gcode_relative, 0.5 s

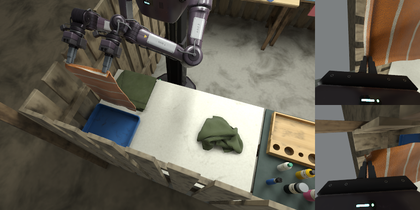R 612 -188 541, 88 13 -46, -46 -6 -89, 4. L 585 1 543, 88 12 -46, -46 -7 -89, 4. Base. Camera 899 511 1211, -35 -29 -89, -48 87 -9

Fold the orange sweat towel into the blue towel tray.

T1 G91 G1 X0.9 Y2.4 Z-0.1 A0.0 B0.0 C0.0 S4.1
T2 G91 G1 X0.9 Y2.3 Z-0.4 A0.0 B0.0 C0.0 S3.5
M100 (base) 0.6 0.8 0.0
